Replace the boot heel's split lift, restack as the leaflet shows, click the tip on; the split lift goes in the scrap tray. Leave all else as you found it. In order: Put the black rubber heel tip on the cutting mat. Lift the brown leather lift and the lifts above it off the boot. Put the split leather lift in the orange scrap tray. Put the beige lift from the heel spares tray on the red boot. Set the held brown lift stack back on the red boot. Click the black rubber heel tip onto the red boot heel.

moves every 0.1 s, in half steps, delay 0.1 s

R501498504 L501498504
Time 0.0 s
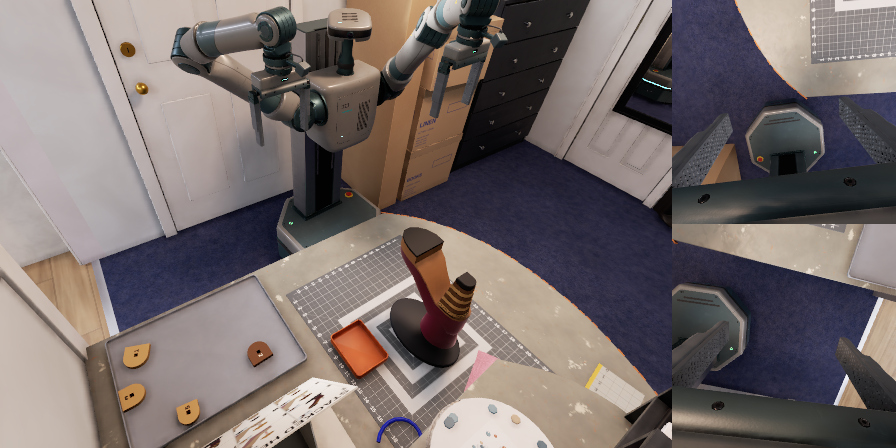C544 R471629467500600500422500438128e407592514 L586615487500600500422500437128e582584565

R501494504 L501494504e499502494
R501482504e502486498 L501484504e499490494
R500466502e502470498 L499468504e499472496
R499450504e502454498 L499450506e496462493
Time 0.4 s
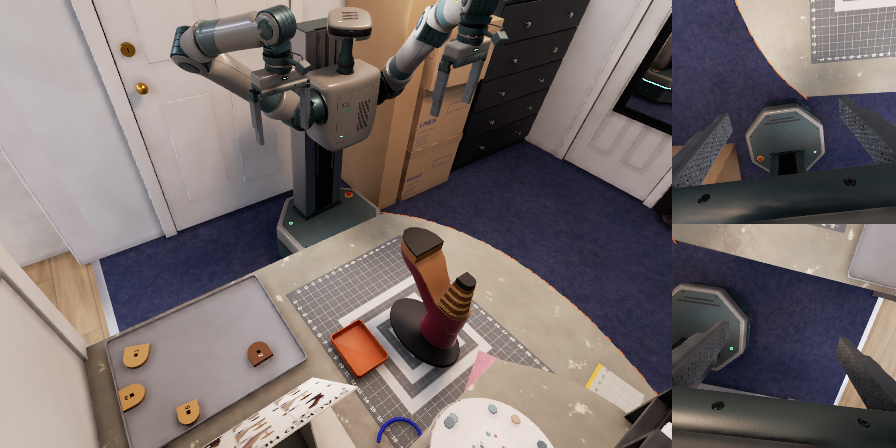C544 R471628467500600500422500438128e407591514 L586614487500600500422500437128e582584564

R499436504e504446499 L499438506e493462485
R501436504e506444499 L501438504e492464483
R500438502e505446497 L501442504e494464483
R500446502e503450497 L500446502e498460490
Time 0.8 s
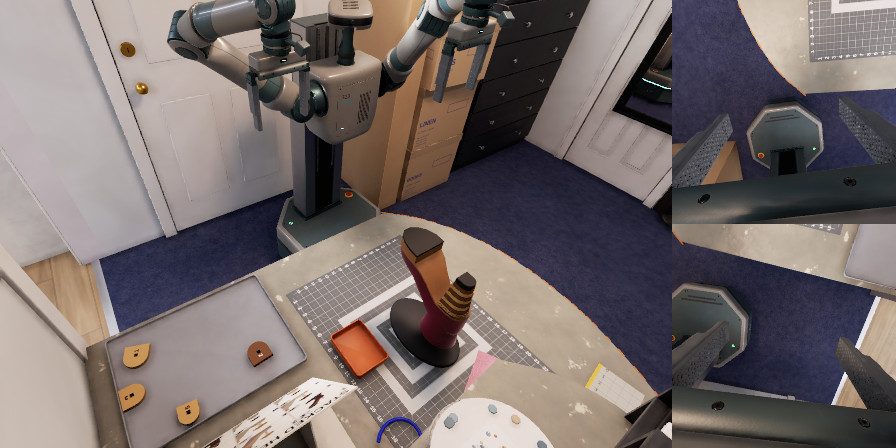C544 R471617468500600500422500438128e407582514 L586603488500600500422500437128e581576563

R500446502e502450498 L501448504e498456492
R501448504e502450498 L499448504e499454494
R501448504e502450498 L499448506e499454494
R501448504e501452496 L499450506e499454496
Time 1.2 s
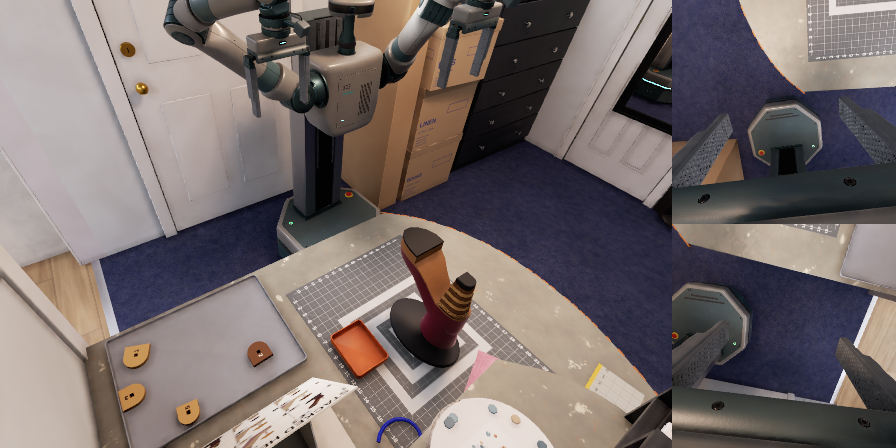C544 R471608467500600500422500438128e407573514 L586594487500600500422500437128e581567563

R501452504e499454496 L501454504e502452500
R501464504e497460495 L501466504e506446507
R501480504 L501480504e505464505
Le502486502
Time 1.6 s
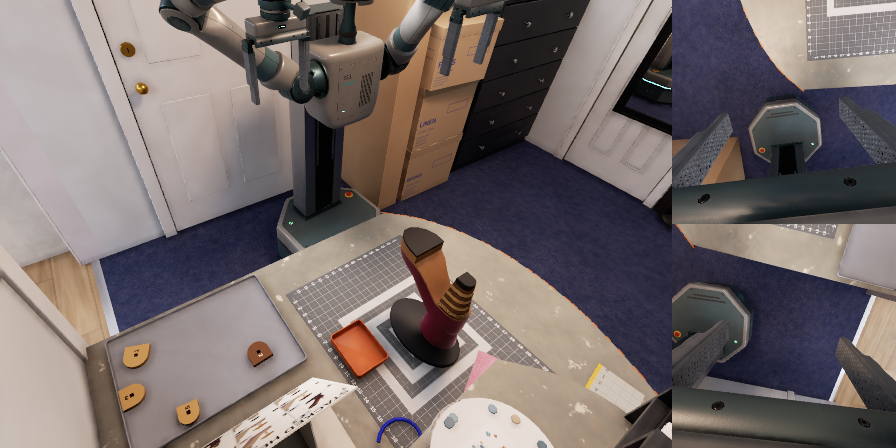C544 R471601467500600500422500438128e407564514 L586587487500600500422500437128e582558564

hold
hold
hold
hold
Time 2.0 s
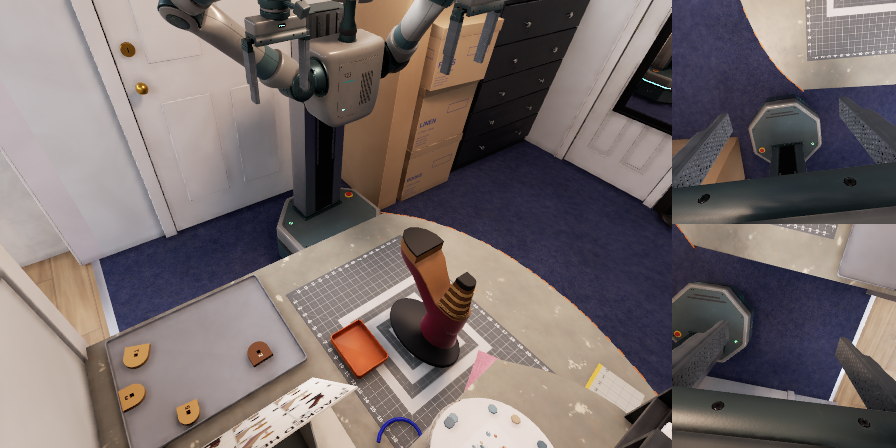C544 R471600467500600500422500438128e407563514 L586586487500600500422500437128e582555565

hold
R499498504
R497498503500502500500
R495502503500504498500
R491504504501506496500
R489506505503506493500
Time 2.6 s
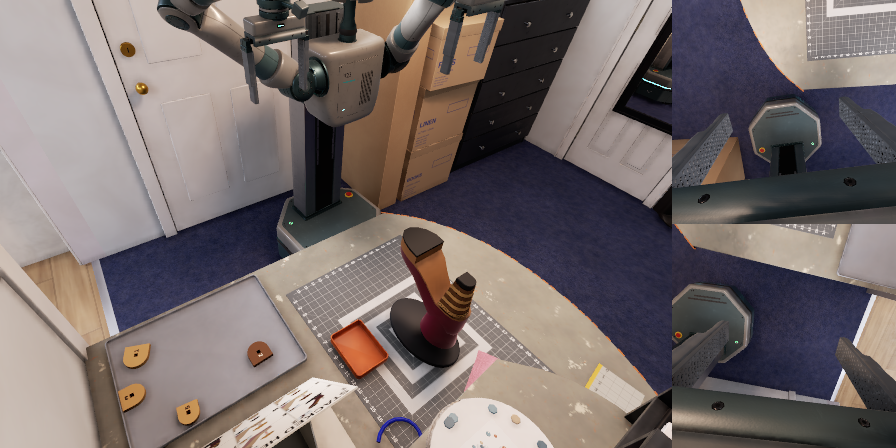C544 R471600467501600500421501438128e406563514 L586586487500600500422500437128e582555565

R485508505503508493500e482518502
R483510506503510493500e479520505
R481514506504512491500e477524505
R481516506506512489500e472530502
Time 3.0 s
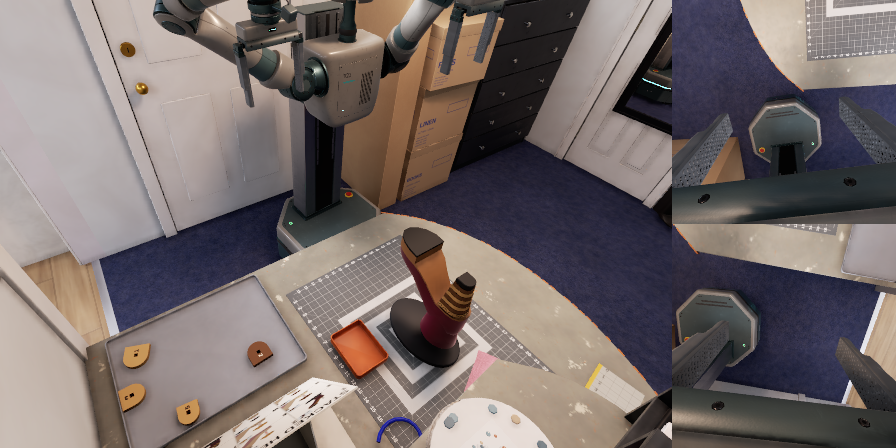C544 R468603468505600502418505443128e402567514 L586586487500600500422500437128e582555564

R480520504506514489500e467536501
R480524504507516486500e467540501
R481526506507516486500e465546500
R481530508509516486500e465550500
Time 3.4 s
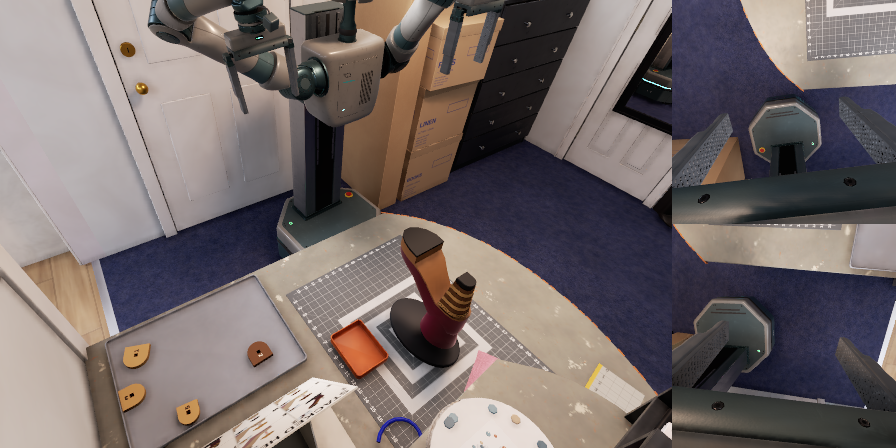C544 R464607468514599505414515451128e397573515 L586586487500600500422500437128e582555564

R486532509511516485500e464554496
R490536510513516483500e466558495
R494538510515516482500
R498540511515516482500
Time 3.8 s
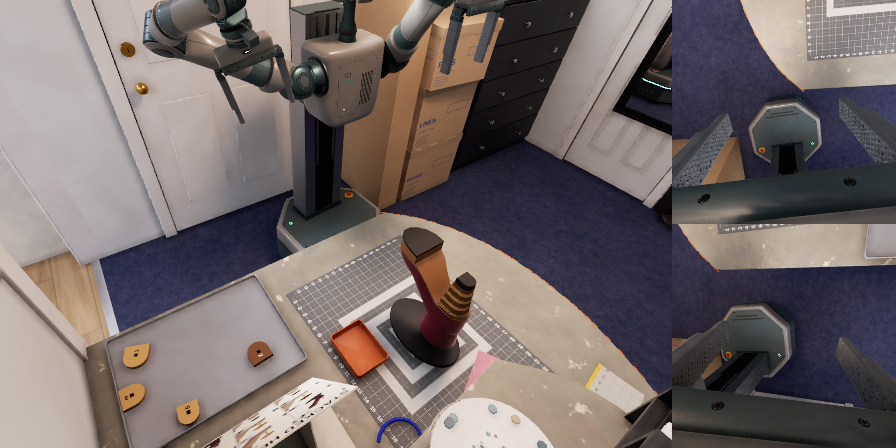C544 R462613469525596510412527462128e390582515 L586586487500600500422500437128e582555564

R504540509517514482500
R511540512517514482500
R519540512518512482500e483574477
R526540515521510483500e488576472
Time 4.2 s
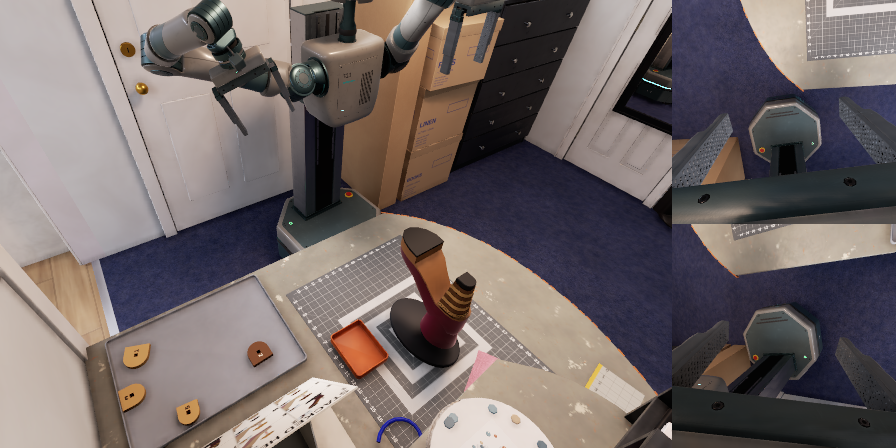C544 R462620470535592516412539472128e385595514 L586586487500600500422500437128e582556564

R534540515521508483500e494578464
R540538516521508485500e500574463
R547534518521506485500e507576457
R554530521522504487500e516572451
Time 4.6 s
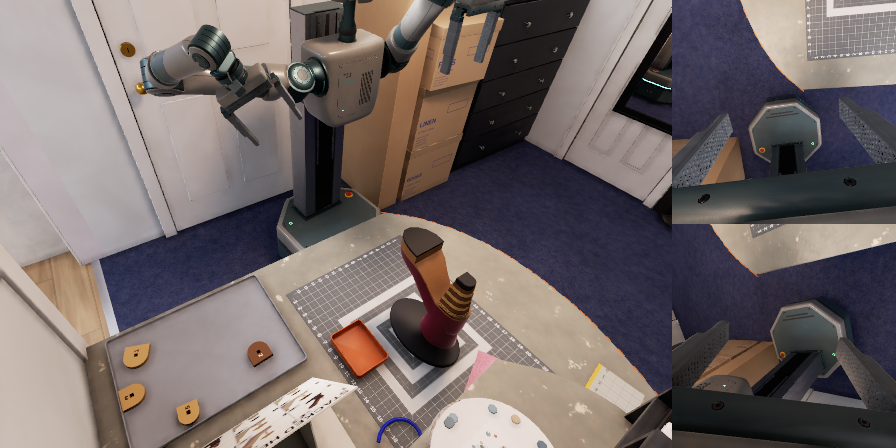C544 R469628473547584526416552484128e383608509 L586586487500600500422500437128e582555564

R560524522522500489500e521568448
R562524521521498491500e525564447
R560524520517494494500e533556444
R556524514509492496500e535546445
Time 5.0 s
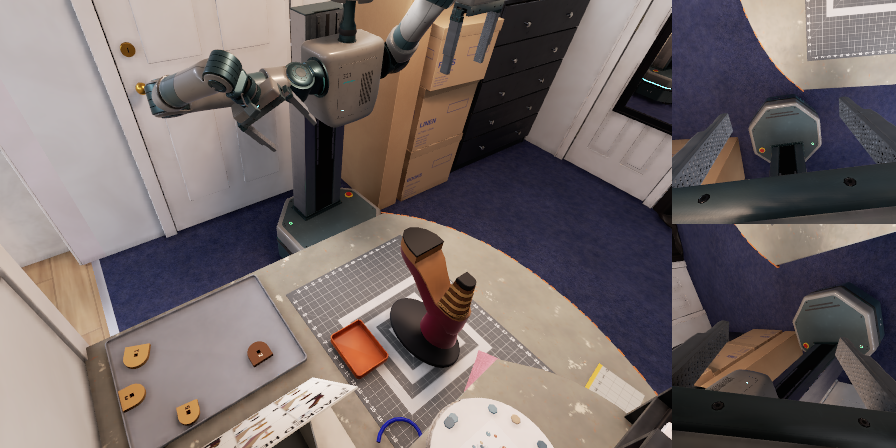C544 R478633475552577536419559491128e386621500 L586586487500600500422500437128e582556564

R553526509504488499500
R549530501498486500500
R549532497493484504500e546524449
R548530496491482504500e546514451 Le499504494
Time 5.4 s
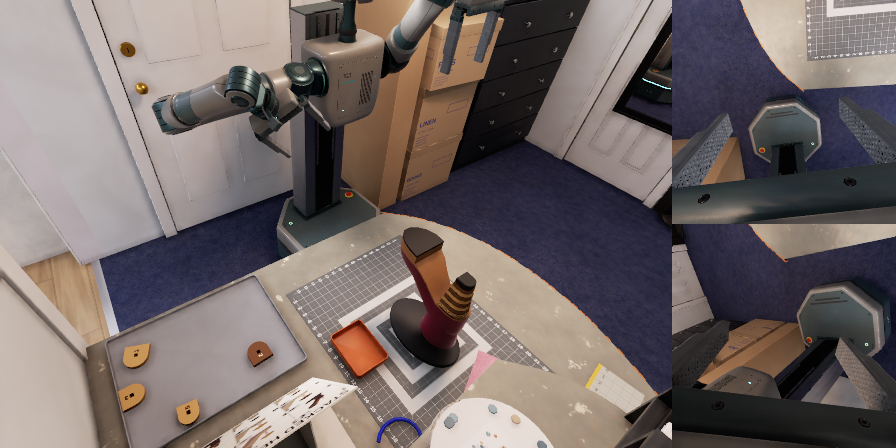C544 R488639477550575543421560487128e392628491 L586586487500600500422500437128e582555564

R547526498487482507500e549508454
R549522497485482507500e553498453
R551518499486480509500e557490453
R547516498486482509500e553480460
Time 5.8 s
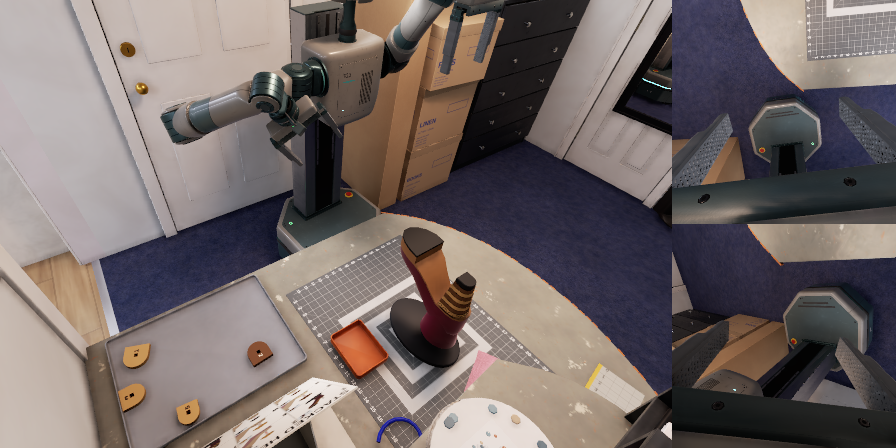C544 R497644476542580542421555474128e401630482 L586586487500600500422500437128e582555565

R543514499484484510500e551478462
R538508498482484510500e548474467
R536506498480484511500e548468469
R532504497480486513500e545462474
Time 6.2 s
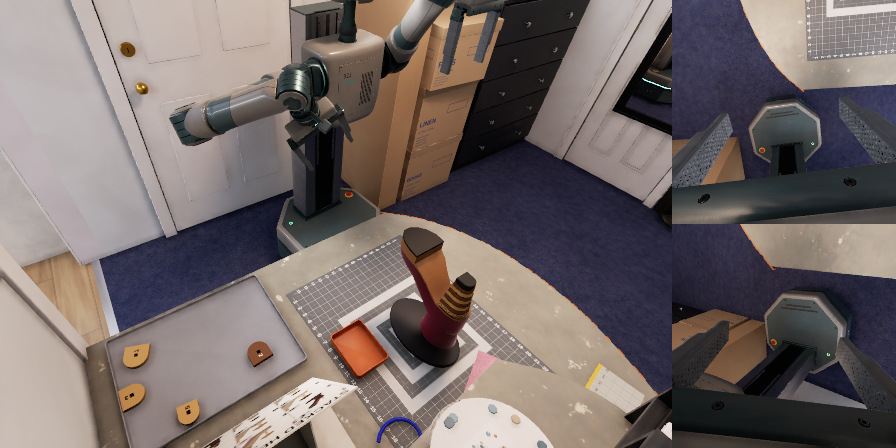C544 R504646475532587538421547460128e410626475 L586586487500600500422500437128e582555565

R530500495480488513500e546462476
R527498494480488513500e543456480
R523496493480488513500e539458483
R519494494480490513500e536454488
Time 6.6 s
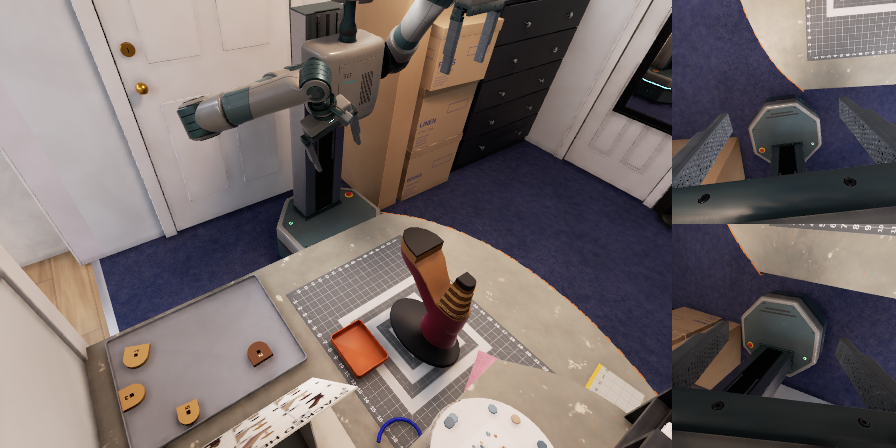C544 R510647473522593529421535449128e418619471 L586586487500600500422500437128e582555564

R515494493480490513500e533456491
R513492493482492512500e531456493
R510490492482492512500e526456496
R508488490482494510500e526458498
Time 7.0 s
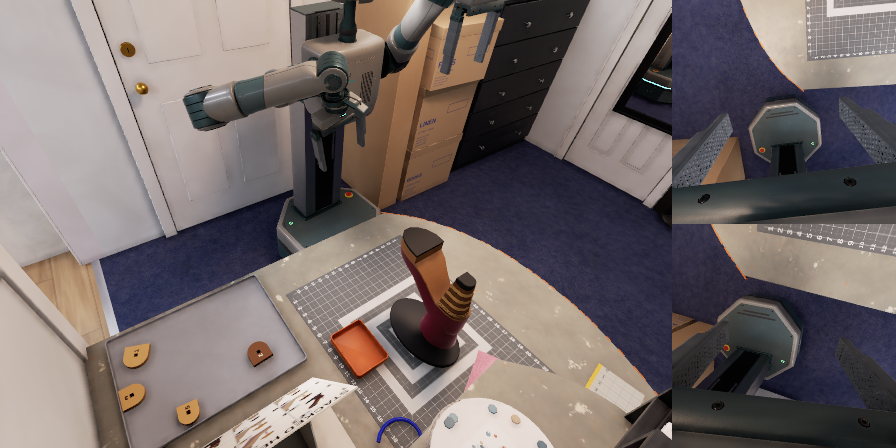C544 R513646471513597520422522441128e424611469 L586586487500600500422500437128e582555565

R506488490484496510500e521458502
R504488491484496510500e519462502
R502488491486496509500e517462504
R502488491487496507500e515468505
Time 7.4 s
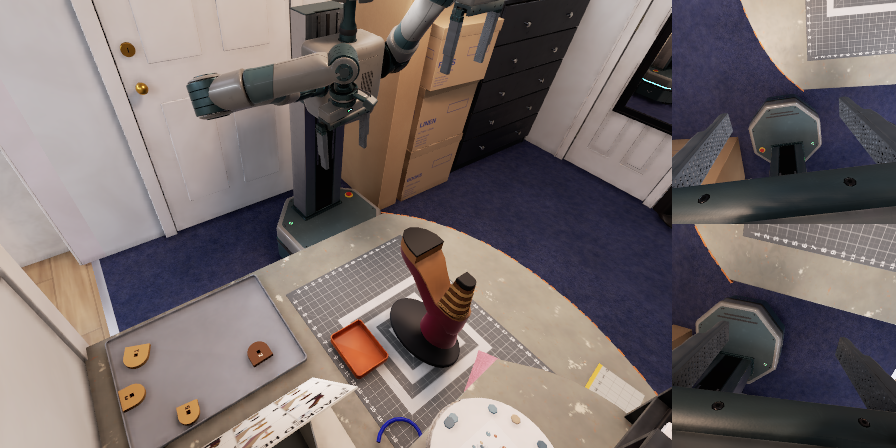C544 R514645469506599510423511437128e428603469 L586586487500600500422500437128e582555565

R501488494489498506500e513470505
R501490494489498506500e511476504
R499490496491498506500e511482502
R500492498493500504500e507486503
